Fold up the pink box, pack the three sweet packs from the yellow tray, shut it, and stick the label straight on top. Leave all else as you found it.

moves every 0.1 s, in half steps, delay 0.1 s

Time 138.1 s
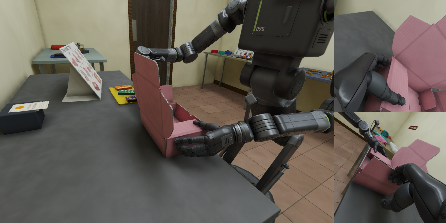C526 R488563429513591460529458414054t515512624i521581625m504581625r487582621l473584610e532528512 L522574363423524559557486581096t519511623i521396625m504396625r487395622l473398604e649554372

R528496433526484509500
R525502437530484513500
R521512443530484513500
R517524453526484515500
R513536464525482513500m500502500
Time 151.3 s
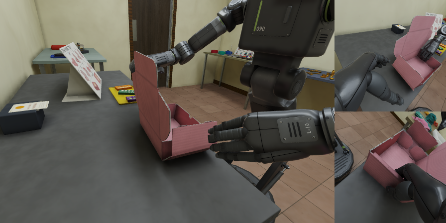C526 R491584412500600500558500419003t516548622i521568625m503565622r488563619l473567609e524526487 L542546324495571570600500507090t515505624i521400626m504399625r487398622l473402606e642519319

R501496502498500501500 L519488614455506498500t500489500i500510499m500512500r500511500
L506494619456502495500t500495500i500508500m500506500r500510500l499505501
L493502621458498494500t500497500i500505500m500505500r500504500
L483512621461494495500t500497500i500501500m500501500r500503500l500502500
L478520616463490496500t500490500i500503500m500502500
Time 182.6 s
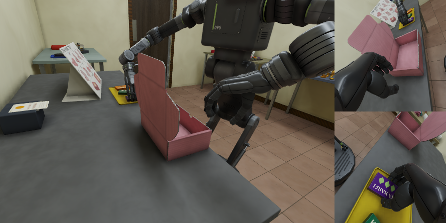C526 R460586472500600500543500410048t516515624i521577626m504577625r487577622l473574610e481509555 L541548347485598510581518444039t515480625i521426626m504426625r487426622l473423610e636489351

R504478494
R506456489
R506430489
R504418494
R508404492500506500500
R517402484500514500500e494454520
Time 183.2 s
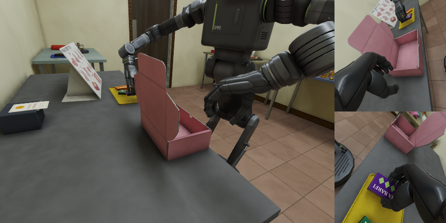C526 R461573470500600500543500410048t516515624i521577626m504577625r487577622l473574610e480502558 L541548347486598510581517444039t515480625i521426626m504426625r487426622l473423610e636489351

R534426468500528500500
R550458454500542500500
R559484446500550500500
R560488443500552500500
R560492443499552498500t499512499i500494499
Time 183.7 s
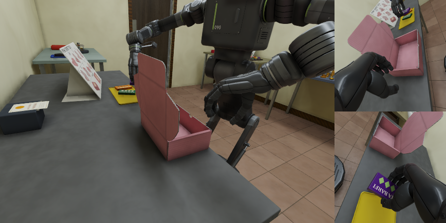C526 R471560460499600501514501401048t516515624i521577626m504577625r487577622l473574610e479500558 L541548347486598510581517444039t515480625i521426626m504426625r487426622l473423610e636489351

R557492445499550498500
R555494446500552500500
R555494446498552501500
R557496445498552501500
R557496445498552501500
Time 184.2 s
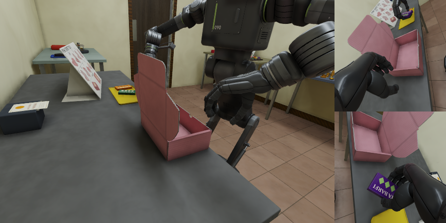C526 R485559446500600500471500404048t515515624i521577625m504577625r487577622l473574610e480514546 L541548347486598510581517444039t515480625i521426626m504426625r487426622l473423610e636489351

R559498444500552500500
R555498446500550500500
R535498465501532502500
R514496487501514502500
hold
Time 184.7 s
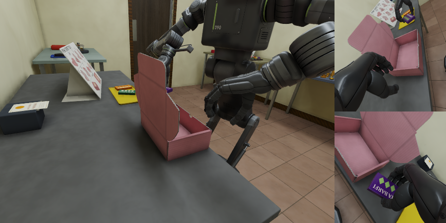C526 R497559434500600500439500421048t515515624i521577625m504577625r487577622l473574610e485529526 L541549346485598510581518444039t515480625i521426626m504426625r487426622l473423610e636489351

hold
hold
hold
R513500464
R525500426e508518414
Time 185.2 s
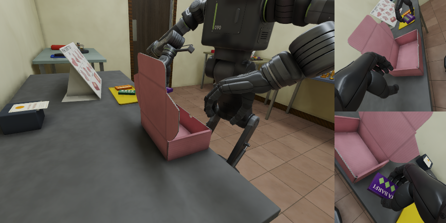C526 R497559434500600500438500421048t515515624i521577625m504577625r487577622l473574610e485530524 L541548347485598510581518444039t515480625i521426626m504426625r487426622l473423610e636489351

R534502393e516520382
R537504384e525514376
R540510380e535510380
R539516383e540504387
R536532393e546504404
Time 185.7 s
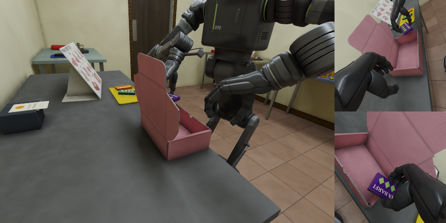C526 R505560410500600501439501421048t515515624i521577625m504577625r487577622l473574610e490533500 L541549346485598510581518444039t515480625i521426626m504426625r487426622l473423610e636489351

R532550403e548504420
R526576425e548510444
R517590449e542514466
R509582474e532516488
R504560489e521512498
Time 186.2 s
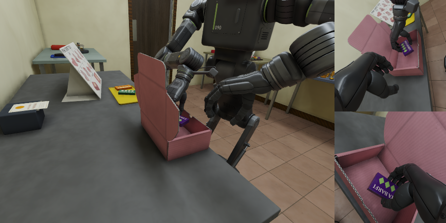C526 R512575388500600501439501421048t515515624i521577625m504577625r487577622l473574610e501534482 L541549347485598510581518444039t515480625i521426626m504426625r487426622l473423610e636489351

R500542500
R500534504
R500520504
hold
R501498502
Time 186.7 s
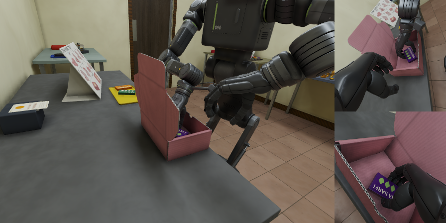C526 R512586386500600500439500421048t515515624i521577625m504577625r487577622l473574610e504537482 L541548347485598510581518444039t515480625i521426626m504426625r487426622l473423610e636489351

hold
Rt501512499m500496499r501497499
Re512508502
Re531522506
Re550532509
Re559534509
R501498502e562530508
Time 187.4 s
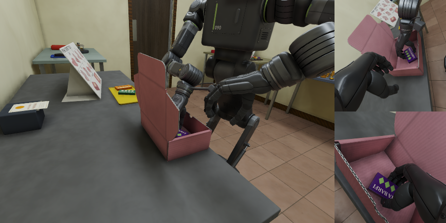C526 R513586386500600500439500421048t516515625i521577625m504577625r488576622l473574610e512542484 L541549347485598510581518444039t515480625i521426626m504426625r487426622l473423610e636489351

R501498502e563526503
Re545518502
R499498503
hold
hold
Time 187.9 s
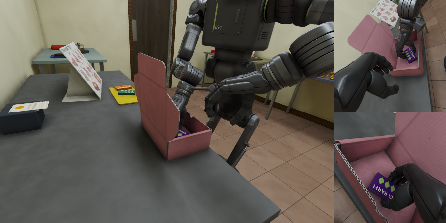C526 R513586386500600500439500421048t516515625i521577625m504577625r488576621l473574610e521546485 L541548347485598510581518444039t515480625i521426626m504426625r487426622l473423610e636489351

Rt500507500i500497500m500498500r500499500
Rt500501500i500499500m500499500r500499500
Rt500499500i500501500m500501500r500501500l500501500
Rt500499500i500502500m500502500r500502500l500502500
Rt500498500i500502500m500503500r500503500l500503500
Rt500498500i500503500m500503500r500503500l500503500
Rt500494500i500507500m500507500r500508500l500511500
Rl500511500
Rt499497500r500505500
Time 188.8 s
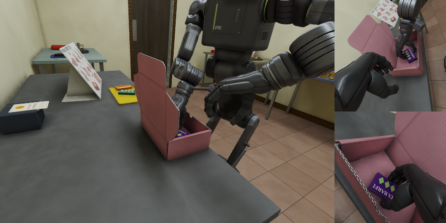C526 R513586386500600500439500421060t516509625i522584626m504584625r488584622l473584610e521546485 L541548347485598510581518444039t515480625i521426626m504426625r487426622l473423610e636489351

hold
hold
Rl500501500
R499490503
R499472503e481490495
R498446505e456480493
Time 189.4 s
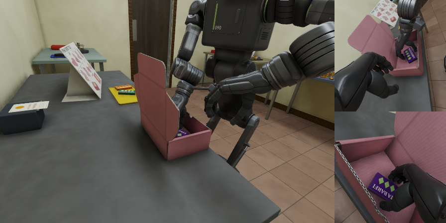C526 R513584386500600500439500421064t515507625i522586625m504586625r488586622l473588609e520545485 L541548347485598510581518444039t515480625i521426626m504426625r487426622l473423610e636489351

R497420512e440472493
R491406530e449480503
R484400555e457488521
R478416584
R469440614
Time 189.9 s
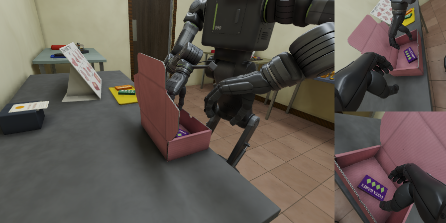C526 R510563396500600500438499421064t515507625i522586625m504586625r488586622l473588610e507541489 L541548347485598510581518444039t515480625i521426626m504426625r487426622l473423610e636489351

R463466631
R458480640
R454488635e466496628
R445494630e473488634
R434496620500498500500e479480633
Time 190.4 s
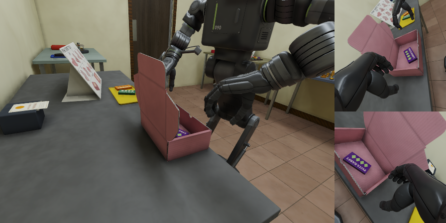C526 R499558428500600499439499421064t515507625i522586625m504586625r488586622l473588610e499542518 L541548347485598510581518444039t515480625i521426626m504426625r487426622l473423610e636489351

R426500615502494499500
R420500613502488499500
R420500611500482500500
R419502616500476500500
R424504616500472500500
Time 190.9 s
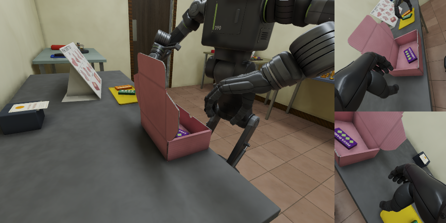C526 R480558456500600500448500414064t515507625i522586625m504586625r488586622l473588610e494526554 L541548347485598510581518444039t515480625i521426626m504426625r487426622l473423610e636489351

R422506612502466499500
R419508605501462497500
R414508594499460498500
R410508585498458501500
R409510577498458501500
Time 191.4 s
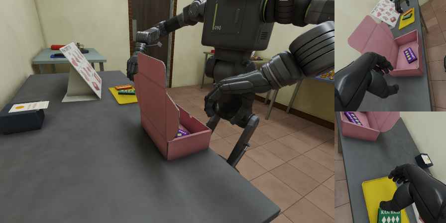C526 R462560479500600500475501403064t515507625i522586625m504586625r488586622l473588610e491498573 L541548347485598510581518444039t515480625i521426626m504426625r487426622l473423610e636489351

R408512570500456500500
R417512560500458500500
R450508535500472500500
hold
R500498500500498500500
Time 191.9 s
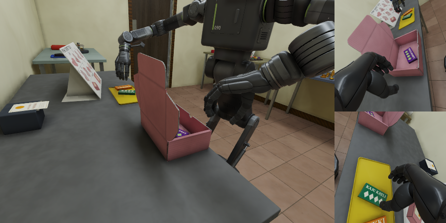C526 R444563493500600500505500400064t515507625i521586625m504586625r488586622l473588610e489497572 L541548347486598510581517444039t515480625i521426626m504426625r487426622l473423610e636489351

R504498498
hold
hold
hold
R502526504
R502554506
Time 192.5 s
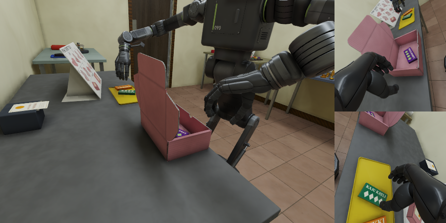C526 R444563492500600500505500400064t515507625i521586625m504586625r488586622l473588610e489497573 L541548347485598510581517444039t515480625i521426626m504426625r487426622l473423610e636489351

R502574506
R500570504
R500564504
R501552502
R500542500
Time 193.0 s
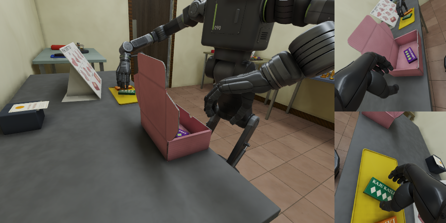C526 R444580494500600500505500400064t515507625i521586625m504586625r488586622l473588610e491507569 L541548347485598510581517444039t515480625i521426626m504426625r487426622l473423610e636489351

R502536499
R500522500
R500508500
hold
hold
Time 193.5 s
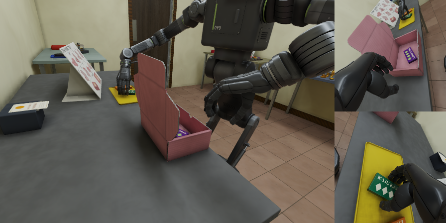C526 R444586494500600500505500400064t515507625i521586625m504586625r488586622l473588610e492511567 L541548347485598510581517444039t515480625i521426626m504426625r487426622l473423610e636489351

Rt500503499i500495500m500495500r500495500l500498500
hold
Rt500504500i500495500m500495500r500495500l499499499
Rt500505500i500495500m500495500r500495500l499502499
Rt500505500i500495500m500495500r500495500l499503498
Rt500504500i500495500m500495500r500495500l499504498
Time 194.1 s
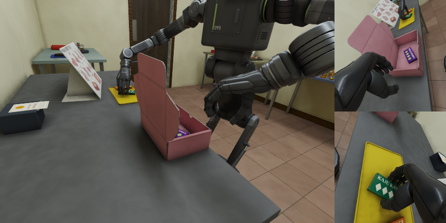C526 R444586494500600500505500400050t515513624i521578626m504578625r488578622l474583611e492511567 L541548347485598510581517444039t515480625i521426626m504426625r487426622l473423610e636489351

Rt500499500i500495500m501500500r500495500l499508498
Rt500504500i499499500
Rt500510499i499498499m500499499r500499500
Rt500515498i500496499m499497499r500499500
Rt500513499
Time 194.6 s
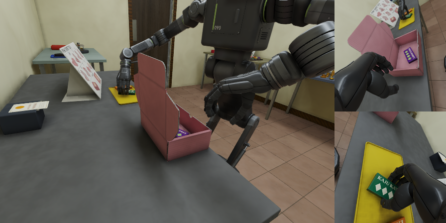C526 R444586494500600500505500400048t516514624i521577625m504577625r488576622l473590609e492511567 L541548347485598510581517444039t515480625i521426626m504426625r487426622l473423610e636489351

Ri500493499m500497500
Rr500498499
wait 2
R500476500
R500450500
R500422500
R506410498
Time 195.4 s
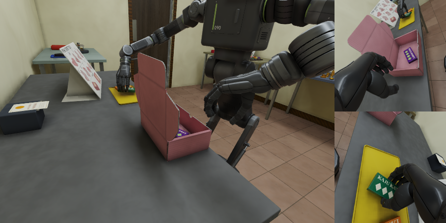C526 R444578494500600500505500400048t516514625i521577625m504577625r487576621l473590609e491506570 L541548347486598510581517444039t515480625i521426626m504426625r487426622l473423610e636489351

R518402481500506500500t499512498r500499500
R539408459500514500500
R567434427500526500500
R588464405500532500500
R599486392499536498500
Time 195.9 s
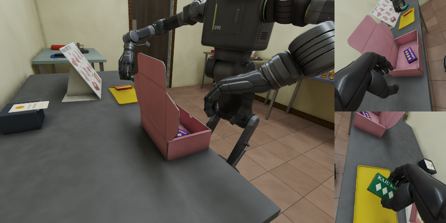C526 R456560481499600501490501401048t515515624i521577625m504577625r487577622l473590609e489496573 L541548347486598510581517444039t515480625i521426626m504426625r487426622l473423610e636489351

R600490389499538498500
R596492391497540499500
R595494391498540501500
R595496393500540500500
R596494391500540500500
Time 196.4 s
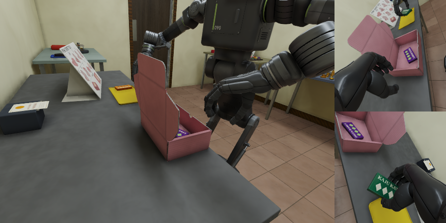C526 R478559457500600500462500408048t515515624i521577625m504577625r487577622l473590609e490516560 L541548347486598510581517444039t515480625i521426626m504426625r487426622l473423610e636489351

R595494391498538501500
R591496399499534503500
R561496434501522502500
hold
R500498500500502500500
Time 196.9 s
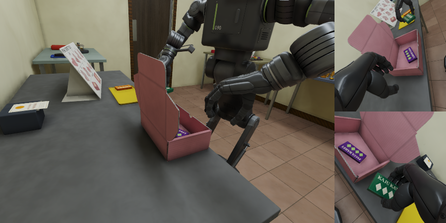C526 R498558434500600500439500421048t515515624i521577625m504577625r487577622l473591609e499541526 L541549346485598510581518444039t515480625i521426626m504426625r487426622l473423610e636489351

hold
hold
R510500467
R522500430
R532502399
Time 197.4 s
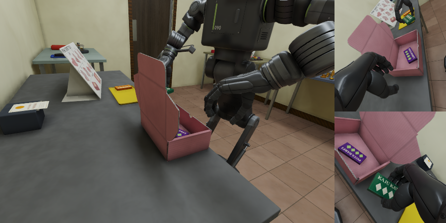C526 R498559431500600500438500421048t515515624i521577625m504577625r487577622l473590609e499542524 L541548347485598510581518444039t515480625i521426626m504426625r487426622l473423610e636489351

R535504389
R537510384
R536514386
R536526391
R532540399t499512498m500496499
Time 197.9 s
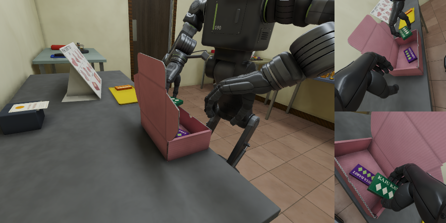C526 R508562400500600501439501421048t515515624i521577625m504577625r487577622l473591609e508543492 L541549347485598510581518444039t515480625i521426626m504426625r487426622l473423610e636489351

R526562419e533492444
R520576441e515490465
R509570470e497490484
R503554488e494496496
R498540501
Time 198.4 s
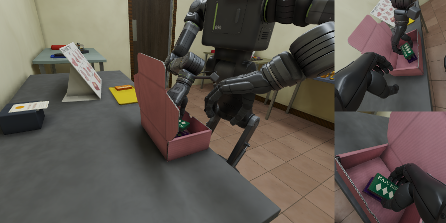C526 R513578386500600501439500421048t514514624i521577625m504577625r487577622l473591609e511540483 L541549347486598510581518444039t515480625i521426626m504426625r487426622l473423610e636489351

R500530504
R500518504
hold
hold
hold
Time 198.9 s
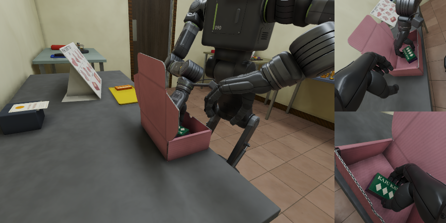C526 R512583386500600500439500421048t514514624i521577625m504577625r487577622l473591609e512541484 L541548347485598510581518444039t515480625i521426626m504426625r487426622l473423610e636489351

hold
hold
R500498504
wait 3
Rt500509500i500495500m500497500
Rt500503500i500498500m500499500r500499500
Rt500499500i500501500m500501500r500501500
Ri500502500r500502500l500501499
Rt500499500i500502500m500502500r500503500l500502499
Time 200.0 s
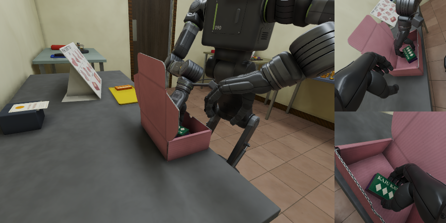C526 R512583386500600500439500421051t514512624i521578625m504578625r487578622l473590609e512541484 L541548347485598510581518444039t515480625i521426626m504426625r487426622l473423610e636489351

Rt500498500i500503500m500503500r500503500l500504499
Rt500494500i500506500m500506500r500507500l499507497
Ri500507500m500507500r500507500
Rt500497500l500502499
Rl501498501
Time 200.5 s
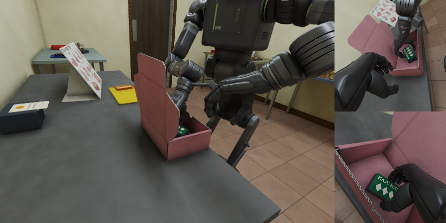C526 R512583386500600500439500421063t514507624i521585625m504585625r487586622l472596606e512541484 L541548347485598510581518444039t515480625i521426626m504426625r487426622l473423610e636489351

Rt501500500l501496502
Rl500496502
R501494502
R501478502l500497501
R500456504
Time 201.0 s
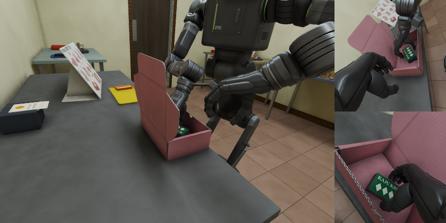C526 R512582386500600500439500421064t515507624i521586625m504586625r487587622l473591609e511541484 L541548347485598510581518444039t515480625i521426626m504426625r487426622l473423610e636489351

R496426515
R490408533
R479408568e460494535
R470428602e452500566
R464454629e453506599
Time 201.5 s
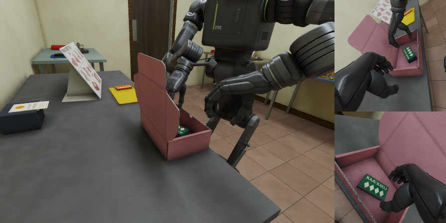C526 R509562398500600499438499421064t515507624i521586625m504586625r487587622l473589609e504540491 L541549347485598510581518444039t515480625i521426626m504426625r487426622l473423610e636489351

R461470641e460506618
R456484645e463500631
R449490644e466488643
R437498636502494499500e466468652
R420502628502484499500e462444663
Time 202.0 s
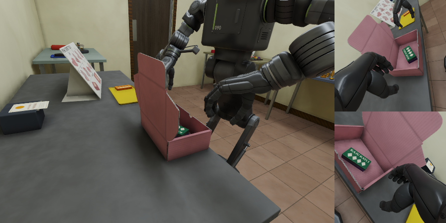C526 R497558432500600499440499420064t515507624i521586625m504586625r487587622l473589609e495538524 L541548347485598510581518444039t515480625i521426626m504426625r487426622l473423610e636489351

R404508616502470499500e459416662
R394512607502460499500e460390655
R392510603500454500500
R398510607499452498500
R405506609499454498500
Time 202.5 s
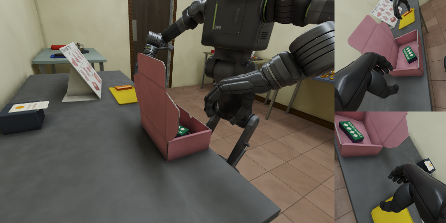C526 R473561459500600501469500405064t515507624i521586625m504586625r487587622l473589609e487512560 L541548347485598510581518444039t515480625i521426626m504426625r487426622l473423610e636489351

R411504611499454498500
R418504607500456500500
R423504603500454500500
R424504605500452500500
R423504610497446499500
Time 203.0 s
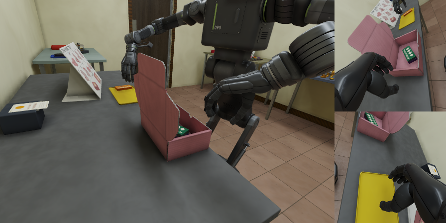C526 R454562483500600501503501400064t515507624i521586625m504586625r487587622l473589609e487494571 L541548347485598510581518444039t515480625i521426626m504426625r487426622l473423610e636489351

R426502611497444499500
R431502608500444500500
R438502603500446500500
R446502596502448499500
R465500565502462499500
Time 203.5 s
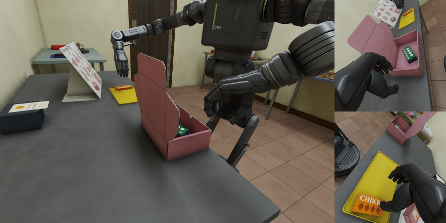C526 R436563510500600499546499411064t515507624i521586625m504586625r487587622l473589609e485495569 L541548347485598510581517444039t515480625i521426626m504426625r487426622l473423610e636489351

R486500528
R502500504
hold
hold
hold
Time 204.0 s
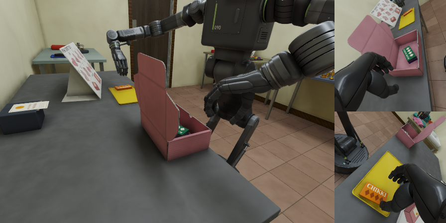C526 R433563516500600500557500418064t515507624i521586625m504586625r487587622l473589609e483498565 L541548347486598510581517444039t515480625i521426626m504426625r487426622l473423610e636489351

hold
R501498497
R503498497
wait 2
R500498500
hold
R502510499
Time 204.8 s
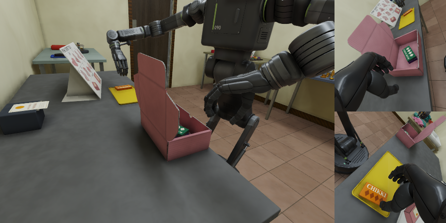C526 R433563516500600500557500418064t515507624i521586625m504586625r487587622l473589609e483498565 L541548347486598510581517444039t515480625i521426626m504426625r487426622l473423610e636489351

R501540497
R503566497
R501576497
R502570499
R502558499
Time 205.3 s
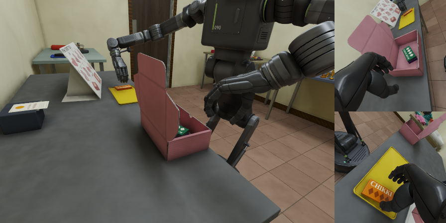C526 R433577515500600500557500418064t515507624i521586625m504586625r487587622l473589609e483506560 L541548347486598510581517444039t515480625i521426626m504426625r487426622l473423610e636489351

R502546499
R505536496
R506526493
hold
hold
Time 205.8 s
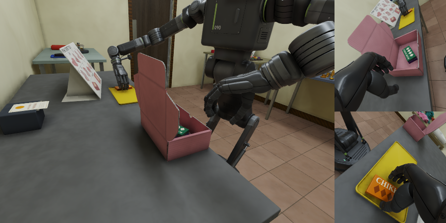C526 R434586514500600500557500418065t516506624i521586625m504586625r487587622l473589609e483510557 L541548347485598510581518444039t515480625i521426626m504426625r487426622l473423610e636489351

hold
Rt499503500i500498500m500498500r500499500l500499500
Rt499506500i500495500m500495500r500495500l500495500
Ri500495500
Rt500506500i500495500m500495500r500495500l500496500
Rt500506500i500495500m500495500r500495500l500495500
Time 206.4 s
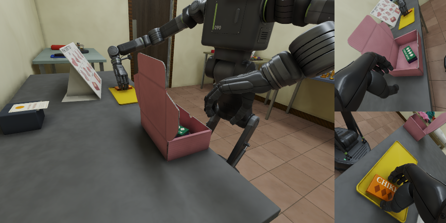C526 R434586514500600501557501418057t515509624i521581625m504581625r487582622l473584609e483510557 L541548347485598510581518444039t515480625i521426626m504426625r487426622l473423610e636489351

Ri500495500m500495500r500495500
Rt500506500i500495500m500495500r500495500l500496500
Ri500495500m500495500r500495500l500496500
Rt500501500i500498500m500498500r500495500l500496500
Rt500506500m500500499r500495500l500495500
